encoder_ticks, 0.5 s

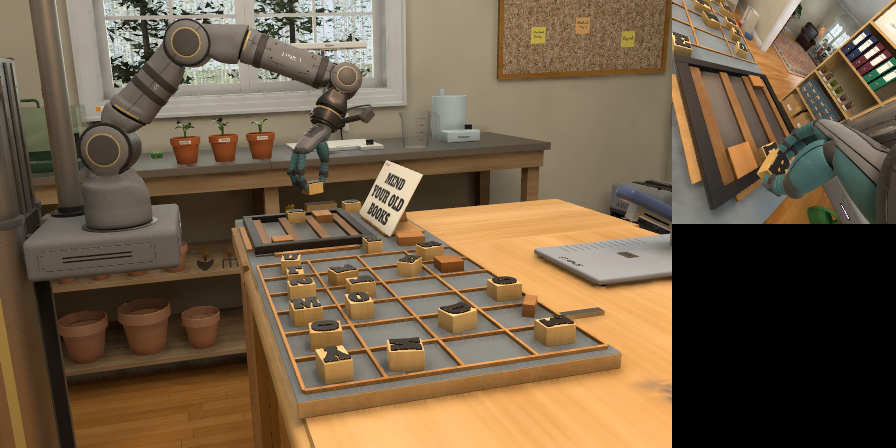R joints 9 35 -1 77 -19 98 147, 445 -135 94, 2 2 -100, -90 -43 -3, 29, tips 13 18 104, 18 60 105, 3 60 105. Torso joints 533. Base. Camera 222 -1319 297, 21 95 -23, 97 -23 -4
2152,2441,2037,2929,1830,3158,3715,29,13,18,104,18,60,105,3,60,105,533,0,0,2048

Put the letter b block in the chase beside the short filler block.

2306,2407,1946,2977,1884,3100,3679,14,14,31,101,18,52,103,3,55,104,533,0,0,2048
